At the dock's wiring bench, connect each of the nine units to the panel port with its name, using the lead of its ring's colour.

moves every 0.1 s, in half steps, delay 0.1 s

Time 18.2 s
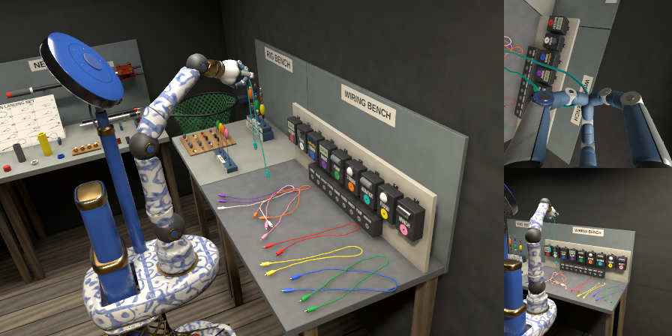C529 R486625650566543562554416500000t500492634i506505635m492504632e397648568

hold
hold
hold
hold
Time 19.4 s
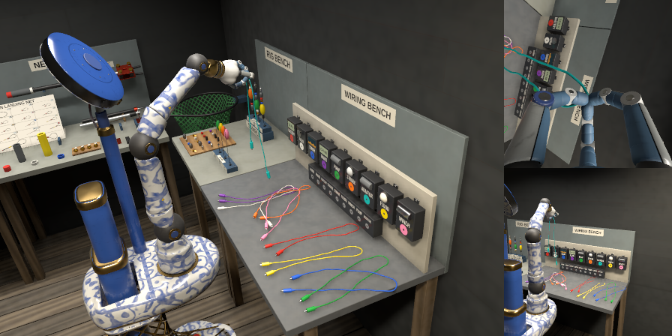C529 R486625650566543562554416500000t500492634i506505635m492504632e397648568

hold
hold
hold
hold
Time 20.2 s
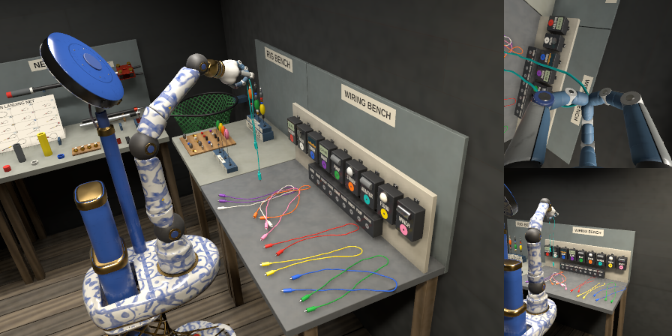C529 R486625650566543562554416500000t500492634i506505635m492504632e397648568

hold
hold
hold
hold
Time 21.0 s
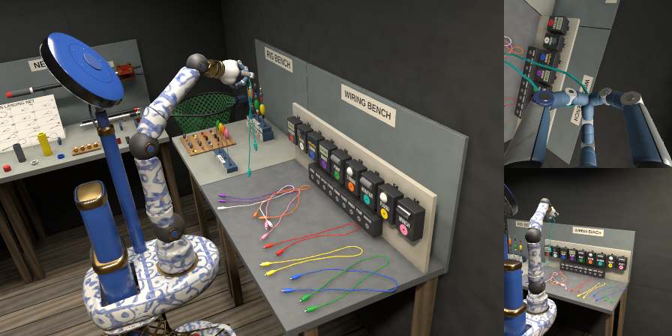C529 R486625650566543562554416500000t500492634i506505635m492504632e397648568

hold
hold
hold
hold
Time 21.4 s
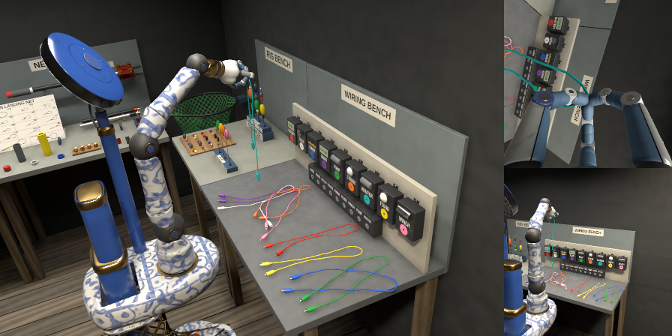C529 R486625650566543562554416500000t500492634i506505635m492504632e397648568

hold
hold
hold
hold
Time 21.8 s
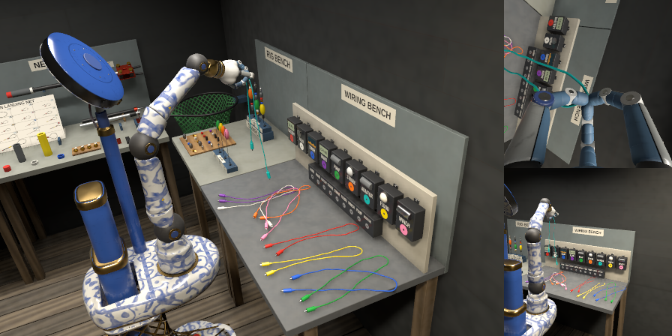C529 R486625650566543562554416500000t500492634i506505635m492504632e397648568

hold
hold
hold
hold
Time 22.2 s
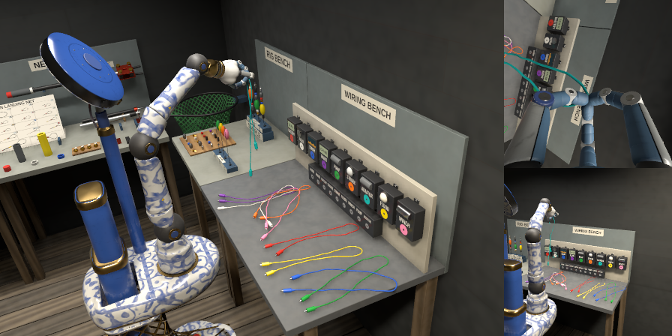C529 R486625650566543562554416500000t500492634i506505635m492504632e397648568

hold
hold
hold
hold
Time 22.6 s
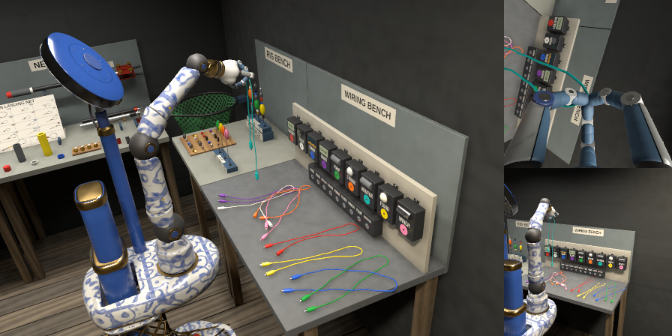C529 R486625650566543562554416500000t500492634i506505635m492504632e397648568

hold
hold
hold
hold
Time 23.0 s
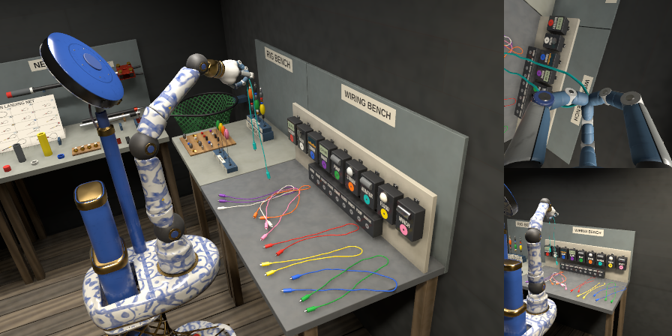C529 R486625650566543562554416500000t500492634i506505635m492504632e397648568

hold
hold
hold
hold
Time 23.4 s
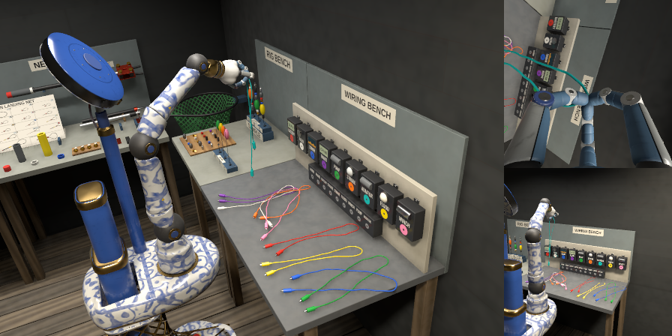C529 R486625650566543562554416500000t500492634i506505635m492504632e397648568

hold
hold
hold
hold
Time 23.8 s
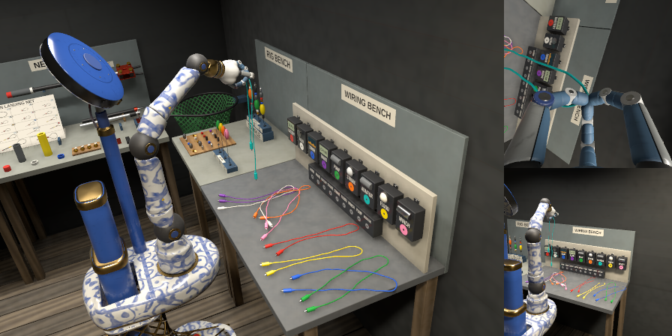C529 R486625650566543562554416500000t500492634i506505635m492504632e397648568

hold
hold
hold
hold
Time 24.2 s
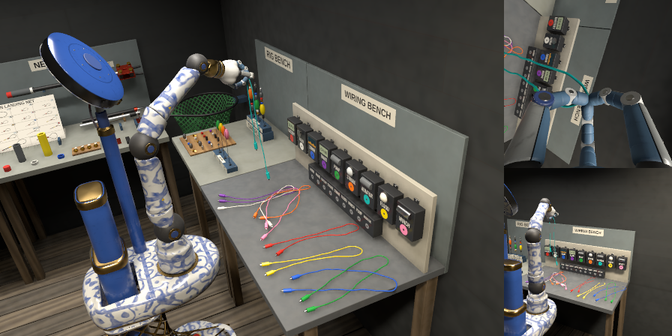C529 R486625650566543562554416500000t500492634i506505635m492504632e397648568

hold
hold
hold
hold
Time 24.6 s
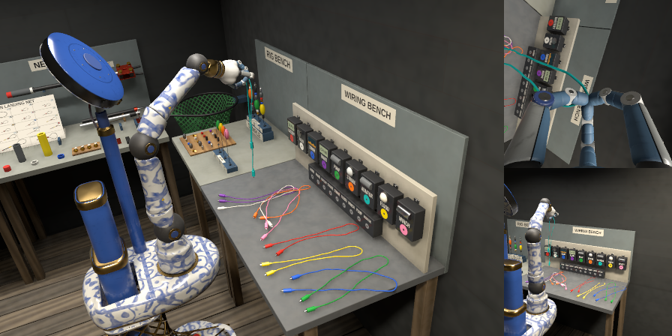C529 R486625650566543562554416500000t500492634i506505635m492504632e397648568

hold
hold
R502504502504502502500
R504510502510506506500
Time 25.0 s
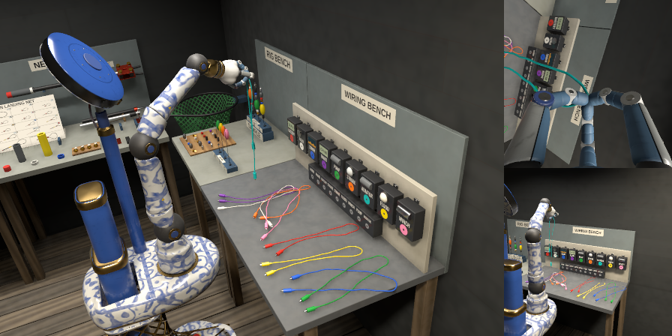C529 R486625650566543562555416500000t500492634i506505635m492504632e396648568

R508518504517510515500
R512526509523516523500
R519536513531522532500
R523546515540528538500
